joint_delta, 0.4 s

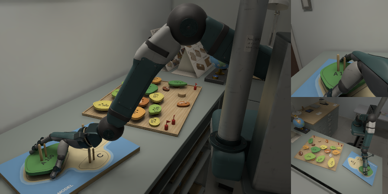R joints -98 56 97 -36 51, -72 688 42, -54 47 -70, 51 84 18, 96, tips 16 -13 122, 21 106 123, 4 115 122. Torso joints 598. Base. Camera -614 270 541, 90 18 -40, 21 -98 3

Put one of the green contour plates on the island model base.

R500499501501500500t500498499i500501500m500501500 B500500500
